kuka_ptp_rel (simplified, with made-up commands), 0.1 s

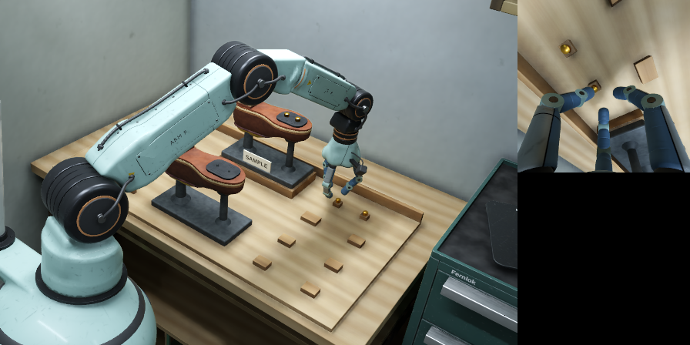R joints 16 50 62 3 61 -138, 596 -182 70, -2 1 -100, -51 86 1, 33, tips 0 -25 146, 21 12 147, -21 12 147. Torso joints 256. Base. Camera -554 -706 962, 69 45 -57, 59 -80 7

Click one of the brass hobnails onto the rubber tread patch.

PTP_REL {A1 -0.01, A2 1.16, A3 -1.40, A4 -0.27, A5 0.11, A6 0.15}
GRIP(33.0)
